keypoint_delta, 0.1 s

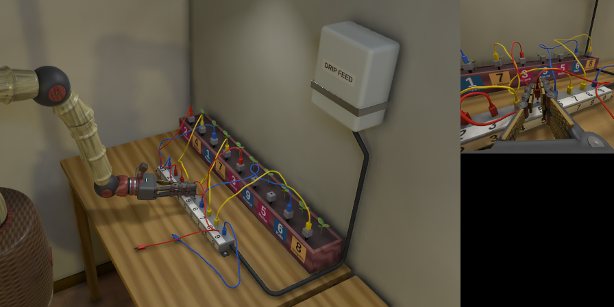R -102 1055 1355, 97 15 19, 19 -1 -98, 11. Base. Camera 1141, 2 56 83, 100 -3 0

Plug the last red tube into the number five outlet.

R500500500502500489498500511 B500500500
